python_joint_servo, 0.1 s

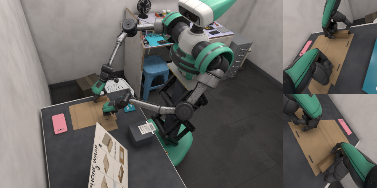R joints 83 36 -115 79 68 -29 32, 553 -141 19, -8 -5 -100, 88 46 -9, 40, tips 14 9 116, 15 84 117, 6 44 74, -10 40 66, -21 39 60. L joints 38 18 -50 78 38 -52 0, 532 9 15, 0 -2 -100, -77 64 -2, 0, tips 21 -44 80, 17 -48 124, 6 -44 75, -10 -40 66, -22 -39 60. Torso joints 349. Base. Camera 748 801 995, -34 -64 -69, -91 40 9
right.servo_j([1.442, 0.621, -2.015, 1.370, 1.194, -0.514, 0.567])
right.gripper.move(0.040)
right.move_thumb(0.014, 0.009, 0.116)
right.move_index(0.015, 0.084, 0.117)
right.move_middle(0.006, 0.044, 0.074)
right.move_ring(-0.010, 0.040, 0.066)
right.move_little(-0.021, 0.039, 0.060)
left.servo_j([0.655, 0.318, -0.877, 1.353, 0.671, -0.914, 0.004])
left.gripper.move(0.000)
left.move_thumb(0.021, -0.044, 0.080)
left.move_index(0.017, -0.048, 0.124)
left.move_middle(0.006, -0.044, 0.075)
left.move_ring(-0.010, -0.040, 0.066)
left.move_little(-0.022, -0.039, 0.060)
torso.move(0.349)
base.move(0.000, 0.000, 0.000)

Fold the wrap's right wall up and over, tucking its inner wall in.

right.servo_j([1.443, 0.614, -2.013, 1.365, 1.185, -0.537, 0.597])
right.gripper.move(0.038)
right.move_thumb(0.018, 0.011, 0.115)
right.move_index(0.015, 0.083, 0.117)
right.move_ring(-0.010, 0.040, 0.065)
right.move_little(-0.022, 0.039, 0.059)
left.servo_j([0.653, 0.310, -0.883, 1.332, 0.669, -0.907, -0.001])
left.move_thumb(0.022, -0.044, 0.081)
left.move_index(0.015, -0.056, 0.127)
left.move_little(-0.022, -0.039, 0.061)
